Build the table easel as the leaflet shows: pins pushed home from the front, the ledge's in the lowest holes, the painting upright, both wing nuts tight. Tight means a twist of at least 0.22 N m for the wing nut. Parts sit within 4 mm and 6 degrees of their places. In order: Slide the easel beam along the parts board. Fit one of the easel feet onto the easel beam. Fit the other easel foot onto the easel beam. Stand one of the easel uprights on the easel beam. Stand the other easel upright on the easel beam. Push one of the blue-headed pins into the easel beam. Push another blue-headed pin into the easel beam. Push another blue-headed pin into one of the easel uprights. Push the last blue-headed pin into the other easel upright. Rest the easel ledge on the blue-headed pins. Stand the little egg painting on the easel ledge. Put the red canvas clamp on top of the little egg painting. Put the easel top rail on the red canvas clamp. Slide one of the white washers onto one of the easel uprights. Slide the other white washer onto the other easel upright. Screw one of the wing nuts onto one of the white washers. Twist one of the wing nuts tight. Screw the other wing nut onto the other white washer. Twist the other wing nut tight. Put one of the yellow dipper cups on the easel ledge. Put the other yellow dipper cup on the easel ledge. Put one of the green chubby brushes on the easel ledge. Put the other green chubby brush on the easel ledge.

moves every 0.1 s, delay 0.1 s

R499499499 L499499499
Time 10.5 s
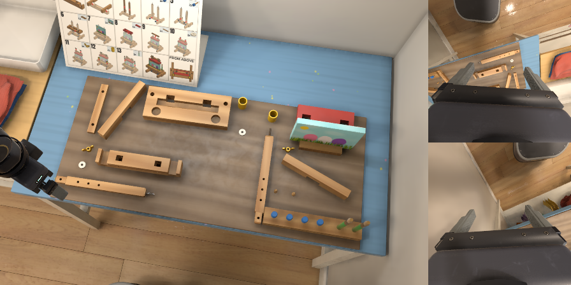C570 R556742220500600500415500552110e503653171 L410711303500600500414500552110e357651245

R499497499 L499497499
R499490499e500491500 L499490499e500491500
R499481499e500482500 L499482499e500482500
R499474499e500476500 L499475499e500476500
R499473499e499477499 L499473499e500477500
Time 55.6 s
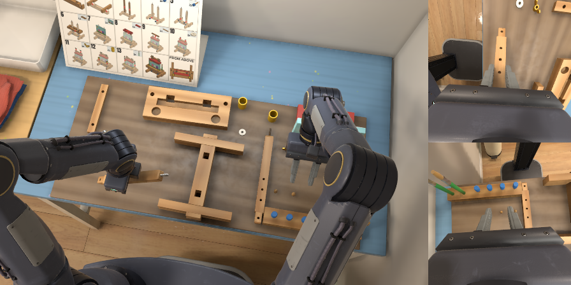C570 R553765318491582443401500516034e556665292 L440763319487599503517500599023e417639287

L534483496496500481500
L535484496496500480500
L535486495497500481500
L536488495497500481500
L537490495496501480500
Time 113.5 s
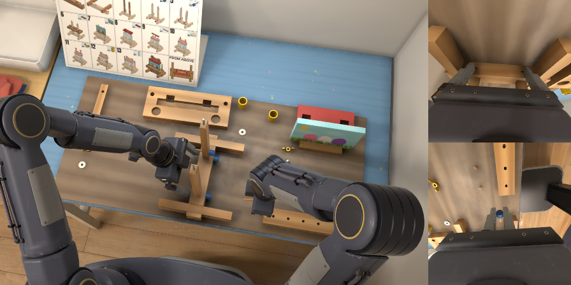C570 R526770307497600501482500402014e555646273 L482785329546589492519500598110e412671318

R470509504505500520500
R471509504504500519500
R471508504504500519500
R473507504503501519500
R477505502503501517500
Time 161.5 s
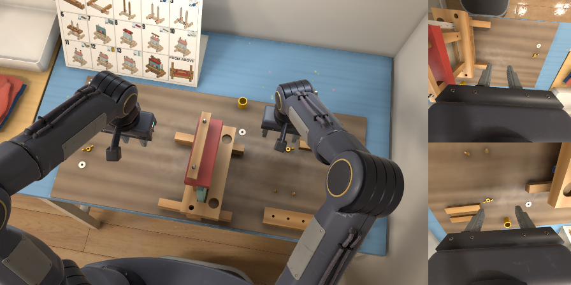C570 R541766350499600500402499519068e556660288 L451731332499600500402499519032e419633272

L461537503
L461537503
L461537503
L461536503
L460537502
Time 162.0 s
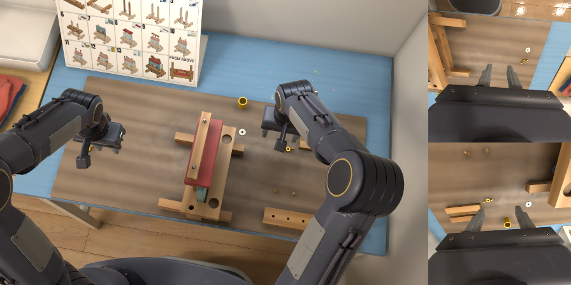C570 R541766350499600500402499519068e556660289 L430751334500600499402500518032e418636280

L460535503501499500500
L458535503
L459532503
L463528503
L470521502
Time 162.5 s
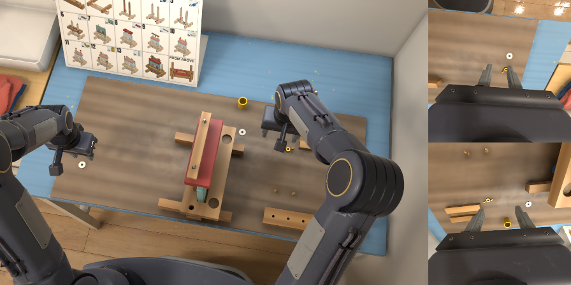C570 R541766350499600500402499519068e556660288 L409769336500600500401500517032e412643292

L482512501
L493504500
hold
hold
hold
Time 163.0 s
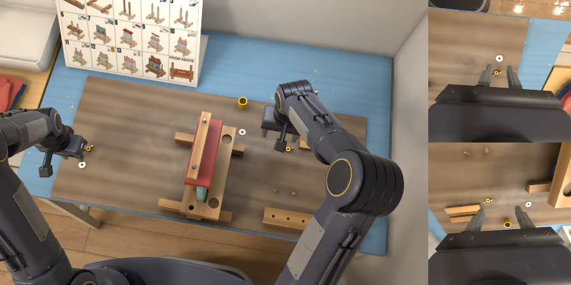C570 R541766350499600500402499519068e556660288 L403774337500600500401500517032e408647297

hold
L500512499
L501525499500499500500
L501532499
L500531499
L500526499
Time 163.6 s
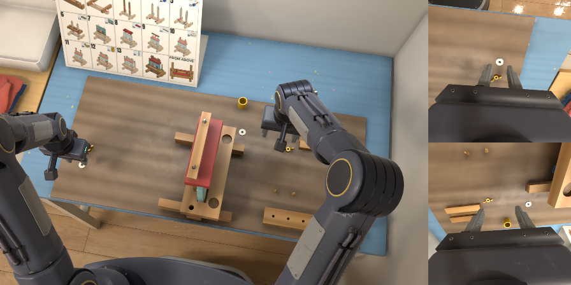C570 R541766350499600500402499519068e556660288 L403782337500600500401500516032e408653303

L500519499
L500510499
L500503499
hold
hold
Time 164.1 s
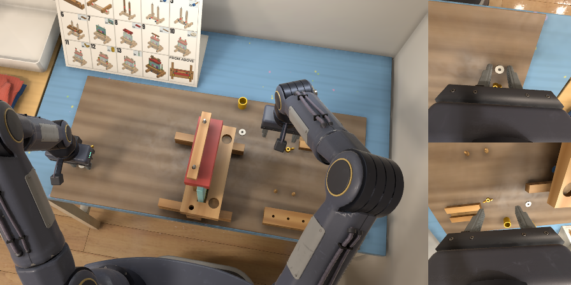C570 R541766350499600500402499519068e556660288 L403791337500600500401500516032e407659308

L500500499500500500468
hold
hold
hold
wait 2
L502498500
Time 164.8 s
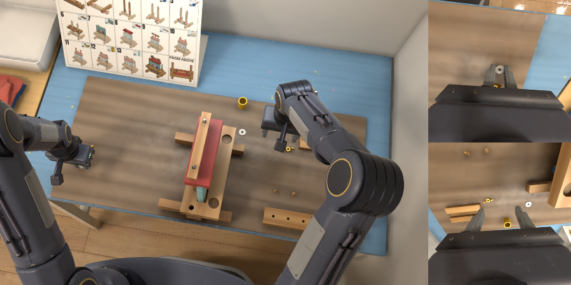C570 R541766350499600500402499519068e556660288 L403791337500600500401500516018e407659308

L509487499
L518473497
L529464496
L536463495
L539462495
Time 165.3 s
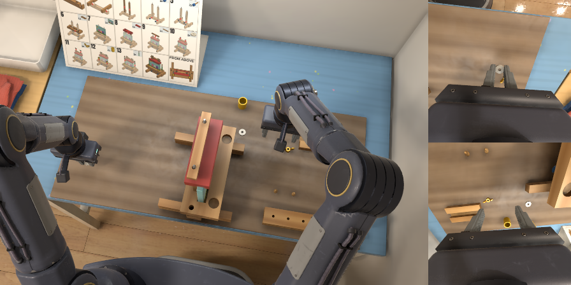C570 R541766350499600500402499519068e556660288 L412780336500600500401500516017e412652303

L539462496500501500500
L539462496
L539462496
L539461495
L538462495
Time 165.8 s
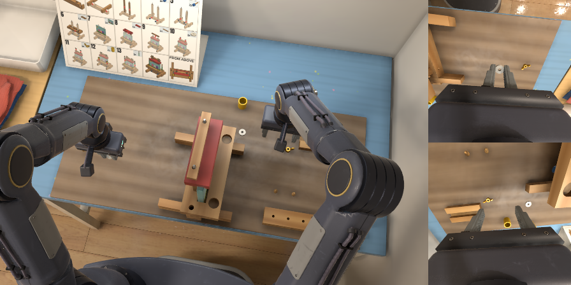C570 R541766350499600500402499519068e556660289 L432760334499600500401499517017e422640289

L539462494
L539462494
L539462494
L538463493
L539463492500501500500
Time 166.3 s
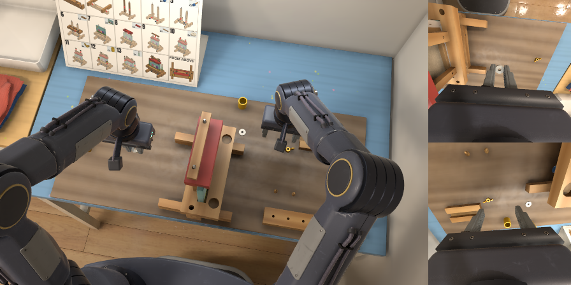C570 R541766350499600500402499519068e556660289 L453740332500600500401499517017e425634277

L539464490
L541464488
L541467487
L542470484
L541475481
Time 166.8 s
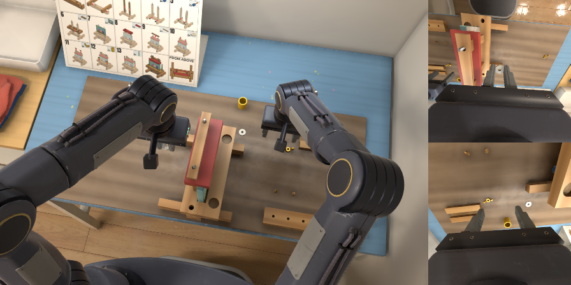C570 R541766350499600500402499519068e556660289 L474722326499600500402499518017e428632270

L537483478
L530491479
L517497486e510500496
Le506500497
L499499499
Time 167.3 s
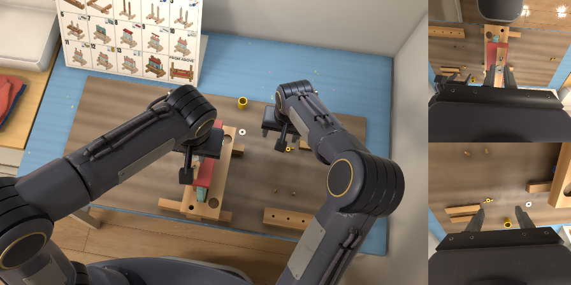C570 R541766350499600500402499519068e556660289 L489716318499600500402499518017e435631268

hold
L499499498500501500500
L497500492
L496500486500500500500
L497499489
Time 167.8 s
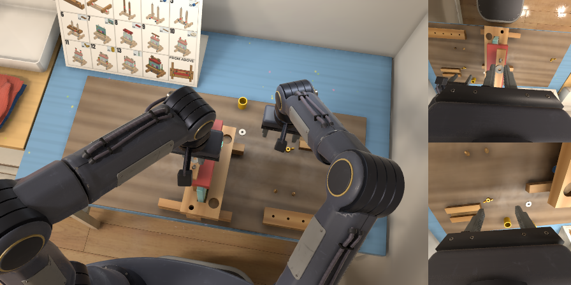C570 R541766350499600500402499519068e556660288 L488716316499600500402499519017e434631267

L498500495
L499504499
L499507499
L499507499
L500506499
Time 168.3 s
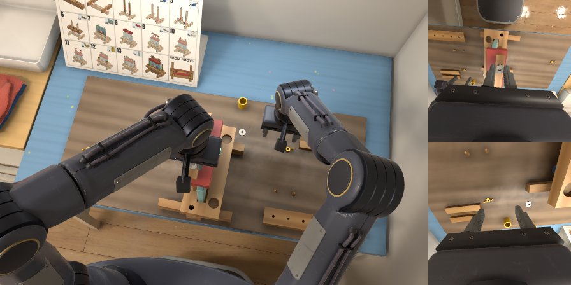C570 R541766350499600500402499519068e556660289 L487718314499600500402499518017e433631266

hold
L499501499
L499500499
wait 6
L499505499
L498510498
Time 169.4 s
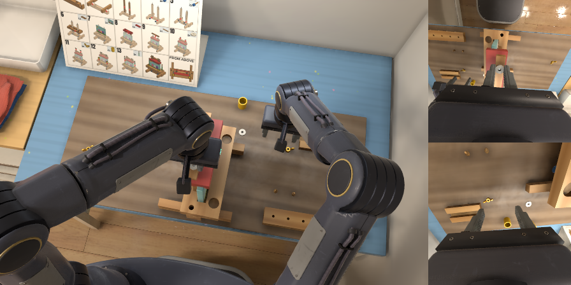C570 R541766350499600500402499519068e556660289 L487720314499600500402499518017e434631266

L499508499
L499502499
hold
hold
R500499499500500500464 L499500499501500499515
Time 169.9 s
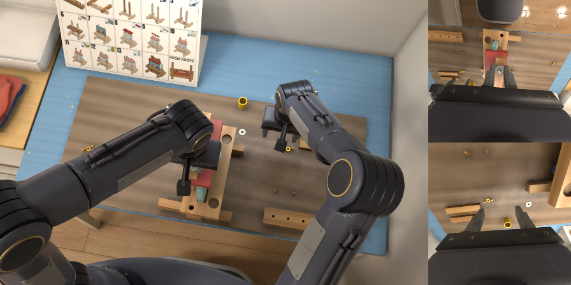C570 R541766350499600500402499519068e556660289 L487722314499600500402499518017e434631267

L499500499501500499513
L499500499500500500500
R499499500
hold
hold
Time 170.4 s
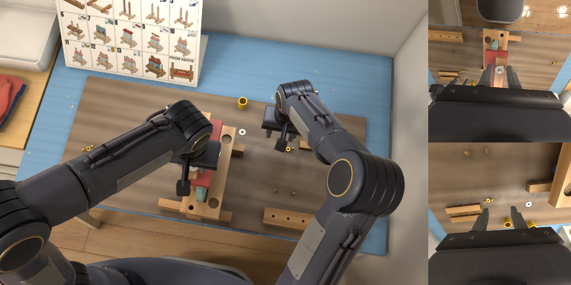C570 R541766350499600500402499519041e556660289 L487722314500600500402500518030e434631266

hold
hold
R492502504 L497492500500501500500
R480507514500499499500 L491478502500504500500
R467511522 L478476507500509500500
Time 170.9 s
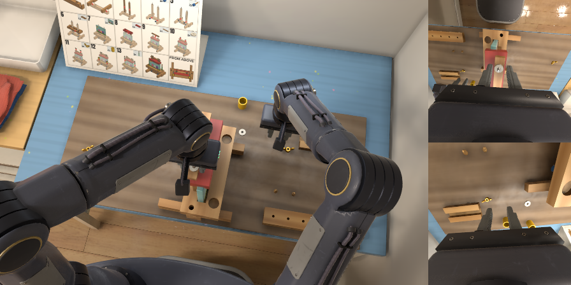C570 R540766350499600500402499519032e556661289 L487721314500600500402499519030e434631266

R459513524500499499500 L461488514500513500500
R458513522 L451505518500515500500
R462511516501499500500 L450518518500516500500
R474507508501499500500 L453526517500516500500
R487503503 L455531517500516500500
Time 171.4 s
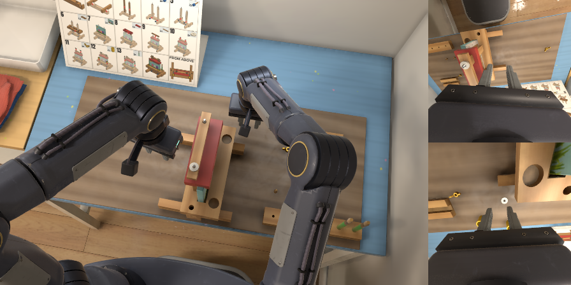C570 R520773362500600500401500517032e543670300 L466720322500600500410500543030e421631266

L457533517500515500500
L459534517501515501500
L459535517501515501500
L458536517500515500500
L459536517500515500500
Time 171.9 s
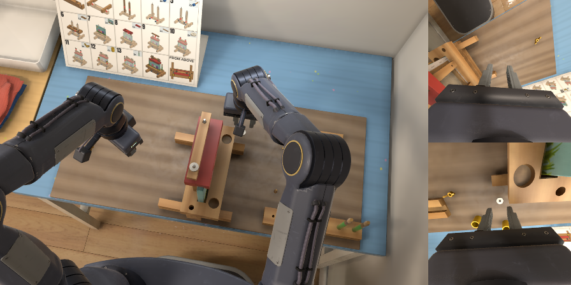C570 R518774362500600500401500517032e541671301 L444738332500600500425500566030e418633272

L460536517501515500500
L461536517501515501500
L460537517500515501500
L461536517500516500500
L460536517501515500500
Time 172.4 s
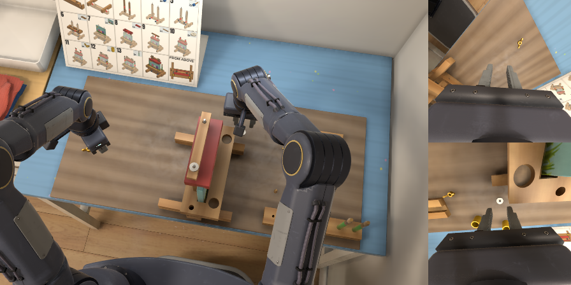C570 R518774362500600500401500517032e541671301 L422758341500600499445500584030e415640288

L462534516501515500500
L468530513501513500500
L477521509501509500500
L490509504
L499500501501501501500
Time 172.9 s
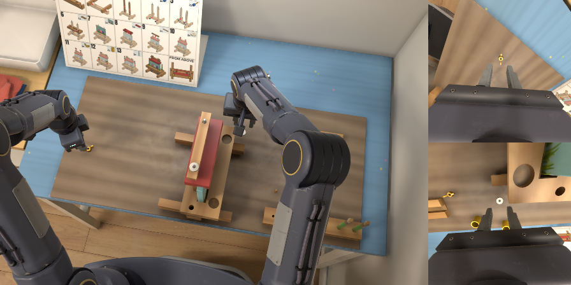C570 R518774362500600500401500517032e541671301 L406773348500600500464500593030e407651300

hold
hold
R500512499 L500499499500500500500
R500525499
R501534499
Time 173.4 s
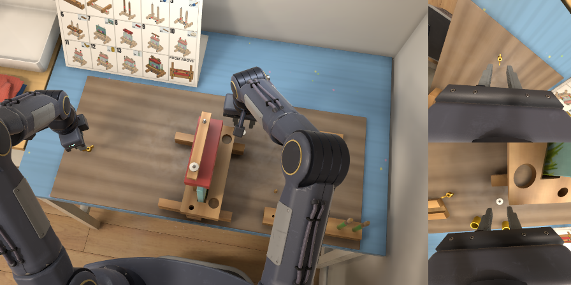C570 R518777362500600500401500517032e541671302 L406773348500600500465499594030e407651301

R501532499500500500500
R500527498
R500519499
R500510499
hold
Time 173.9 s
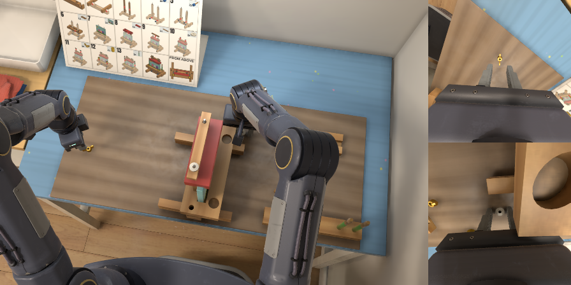C570 R518790362500600500401500517032e540680307 L406773348500600500465500594030e407651301

R500501499
hold
R500501499500500500468
hold
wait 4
R501499498
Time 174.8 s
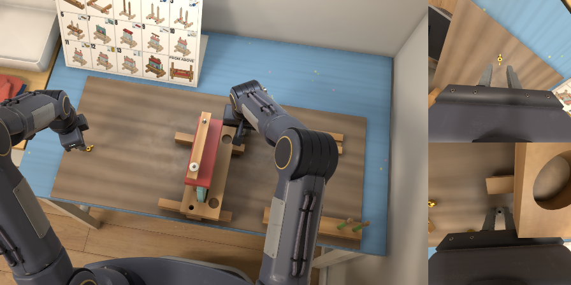C570 R518790362500600500401500517017e539681307 L406773348500600500465500594030e407651301

R502483498
R502464498e508480489
R502448497 L500499498
R503444495
R501442495
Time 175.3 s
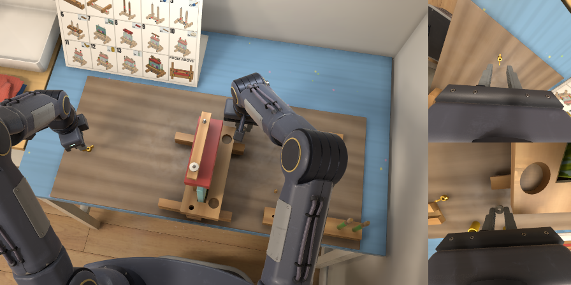C570 R519779362500600500401500517019e542673303 L406773348500600500465500594030e407651301

R499442494
R496443493500501500500
R494443493
R490444492
R486446491
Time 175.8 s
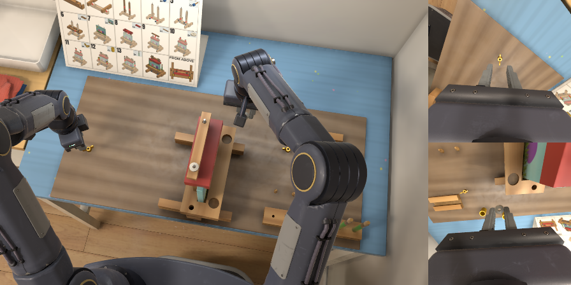C570 R518749359500600501402500518019e543658291 L406773348500600500465500594030e407651301

R480448489
R475451487499501500500
R468458483
R462465480
R464477478
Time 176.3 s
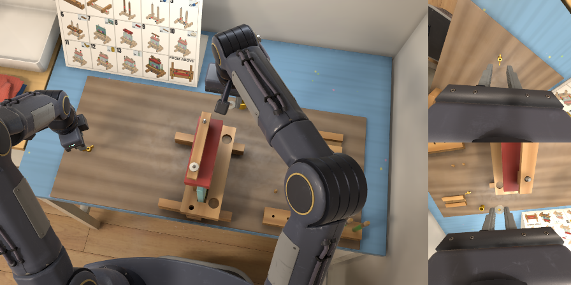C570 R506723353500600500402500519019e538648283 L406773348500600500465500594030e407651301

R470487479
R482495485
hold
hold
R501499499
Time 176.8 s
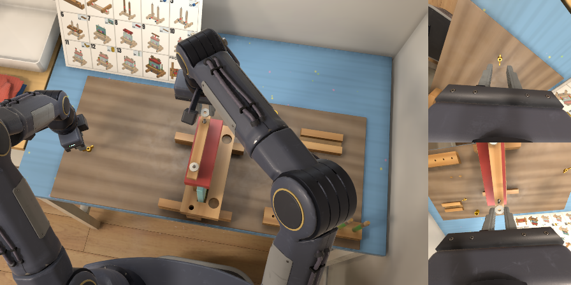C570 R494716345500600500402500519019e533645279 L406773348500600500465500594030e407651301

R501499498
R500499493
R499500488
R499499490
R500500495
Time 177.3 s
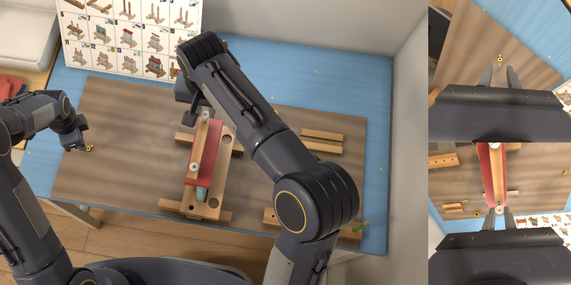C570 R493716343500600500402500518019e534644278 L406773348500600500465500594030e407651301

R500502499
R501505499
R501506499
R501505499
hold
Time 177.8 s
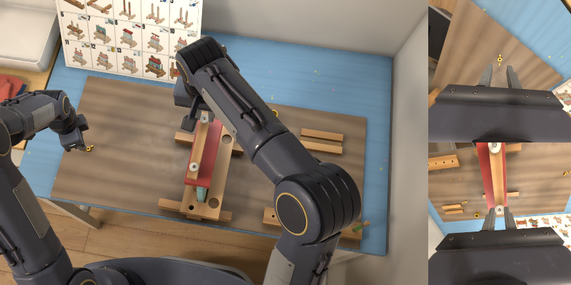C570 R493718342500600500402500518019e534644277 L406773348500600500465500594030e407651301

hold
hold
R500505498
R500510498
R501508498
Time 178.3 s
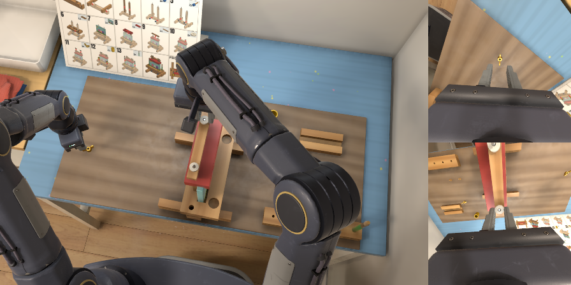C570 R493720342500600500402500518019e534644278 L406773348500600500465500594030e407651301

hold
R501499499
hold
R501499499500500501514
R500499499500500501511e503502504
hold
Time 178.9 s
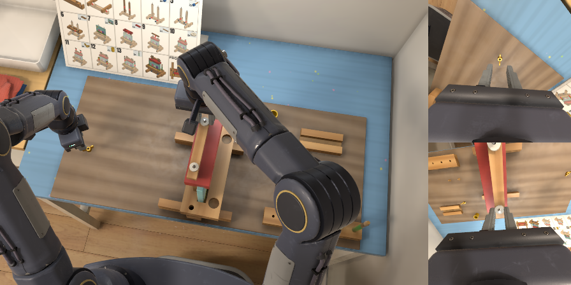C570 R493722342499600500402499518019e534644278 L406773348500600500465500594030e407651301

R501500499
hold
hold
R501497499
R503488499500497500500
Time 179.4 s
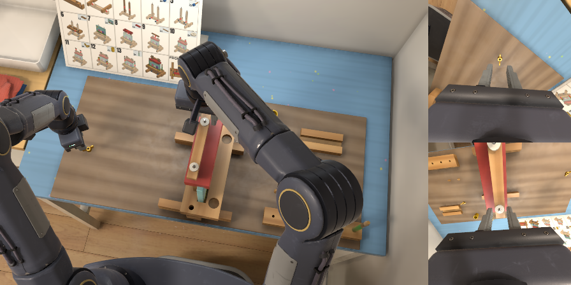C570 R493722342499600500402499519030e535644279 L406773348500600500465500594030e407651301

R507478500500494500500
R516479502500488500500
R525487504500484500500
R531498505500481499500
R532506505500481500500
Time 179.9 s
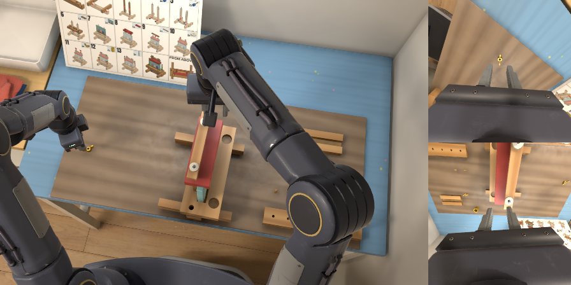C570 R501714344499600499400499500030e538644277 L406773348500600500465500594030e407651301

R530513504500481500500
R528518504500481500500
R527522503500480500500
R526525503500480500500
R524527502501480500500
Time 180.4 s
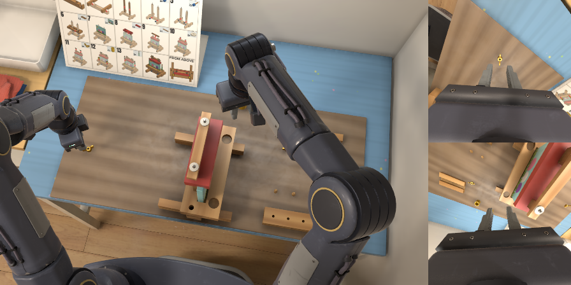C570 R515723347500600499406499465030e546646278 L406773348500600500465500594030e407651301

R523527502501481500500
R522528501500481500500
R522529501500481500500
R521529500501481500500
R520529500501481500500
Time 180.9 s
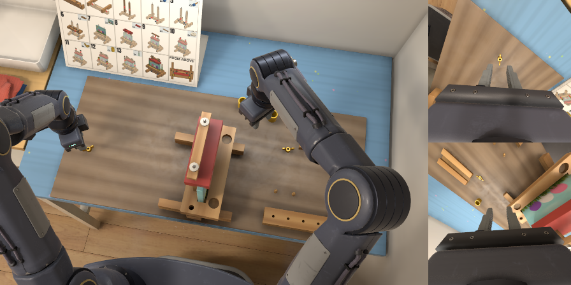C570 R527738348500600499424499435030e554651280 L406773348500600500465500594030e407651301

R520530500500480500500
R520529500500481500500
R520529499500481500500
R521530499501481500500
R521529500501481500500e517519506
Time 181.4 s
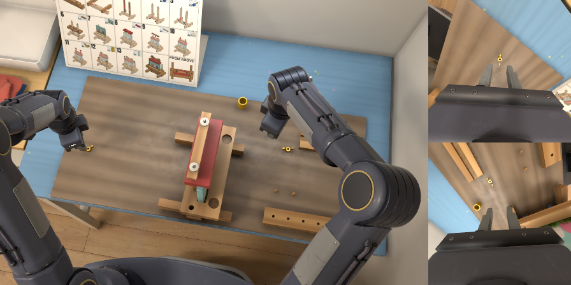C570 R538754349500600499451499413030e561657284 L406773348500600500465500594030e407651301

R521529499501481500500
R520529499500481500500
R520528498500481500500
R518524499500483500500
R514518498501486500500
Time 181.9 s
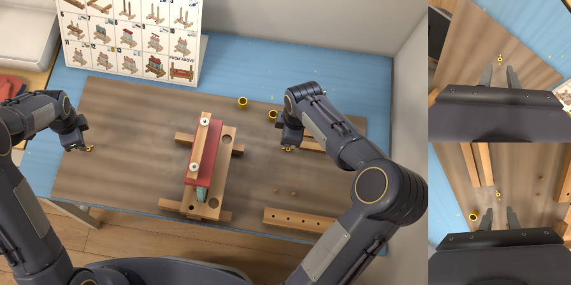C570 R548769349500600499483499401030e568667286 L406773348500600500465500594030e407651301

R508509499501492500500
hold
hold
hold
R499511499500498499500
R499523499500496499500
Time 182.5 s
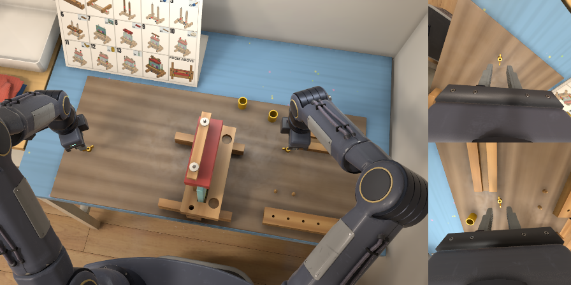C570 R551773349499600500493500400030e571670287 L406773348500600500465500594030e407651301

R499530499500496500500
R499528499
R500523498
R500517499
R500508500
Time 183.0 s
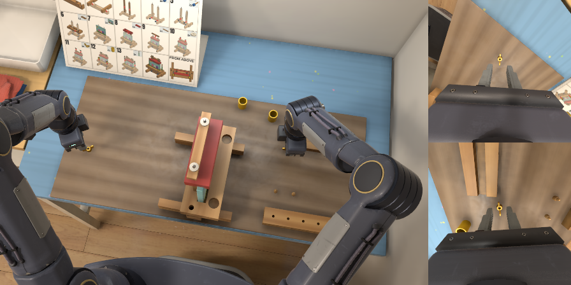C570 R551786349500600500498500400030e571677292 L406773348500600500465500594030e407651301

R499503499
R500499499
hold
R500499499500500500470
hold
hold
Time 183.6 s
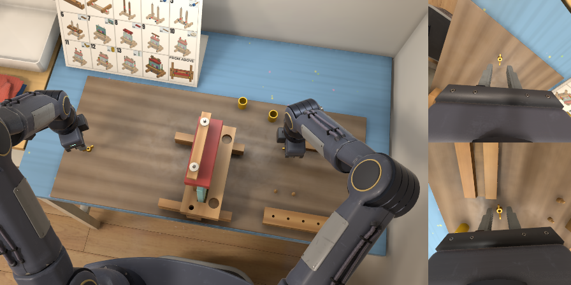C570 R551788349500600500498500400030e571679293 L406773348500600500465500594030e407651301

hold
hold
hold
R499497499
R494485499500501500500
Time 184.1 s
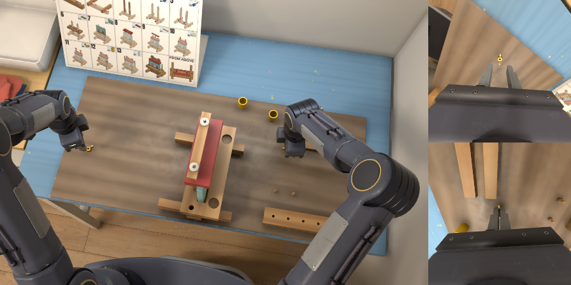C570 R550788349500600500498500400003e571679293 L406773348500600500465500594030e407651301

R486470499500502500500
R478460499500503500500
R472456500500504500500
R470456500500504500500
R469455500500504500500
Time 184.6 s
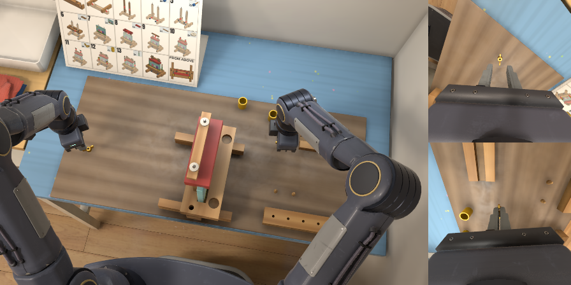C570 R543774349500600500494500400003e567669290 L406773348500600500465500594030e407651301

R470455501500504500500e487482494
R470455501500504500500
R471456501500504500500
R470456501500503500500
R471456502500503500500
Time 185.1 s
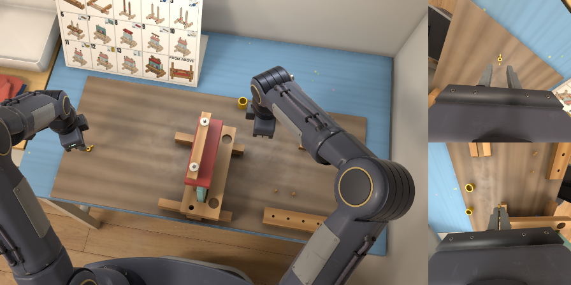C570 R527751349500600500487500401003e559659286 L406773348500600500465500594030e407651301

R471456502500503500500
R469454501500503501500
R469457500500502500500
R467457499500501500500
R465461496
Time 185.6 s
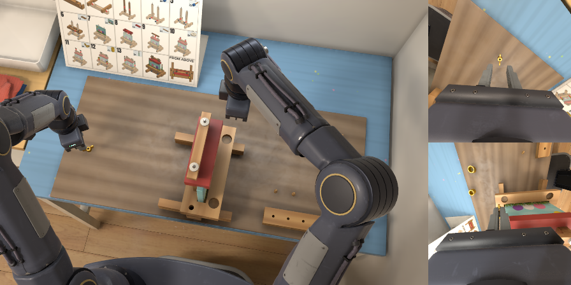C570 R511728350500600500482500402003e550653284 L406773348500600500465500594030e407651301

R462468491
R459476486
R463489482
R471500481
R484504487
